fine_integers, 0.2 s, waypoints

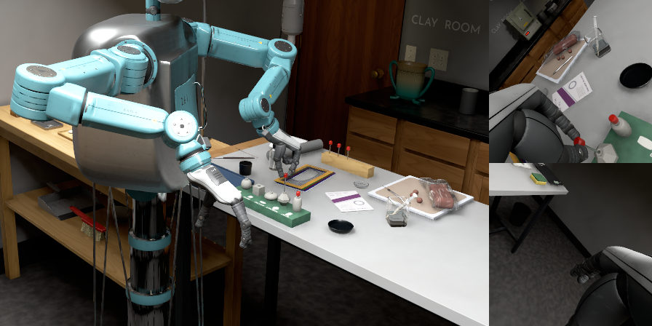R 323 -504 222, 0 1 -100, 91 -42 0, 96, tips 15 -12 123, 21 106 124, 4 106 125. L 378 99 127, -1 -2 -100, -82 -57 2, 2, tips 15 -34 124, 16 -58 126, 7 -44 72. Base. Camera 571 -1697 829, -16 92 -35, 98 19 4
32332,-50378,22189,-26427,-16887,-57,9600,1503,-1201,12308,2121,10564,12425,405,10633,12533,37826,9911,12727,27678,-14425,-10,224,1507,-3355,12431,1581,-5773,12553,660,-4385,7187,0,0,0

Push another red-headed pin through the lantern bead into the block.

32328,-50378,22190,-26427,-16887,-58,9600,1500,-1198,12309,2123,10560,12426,403,10630,12534,37833,9907,11427,27677,-14422,63,2,1522,-3603,12379,1590,-5599,12499,656,-4377,7166,2,-10,0
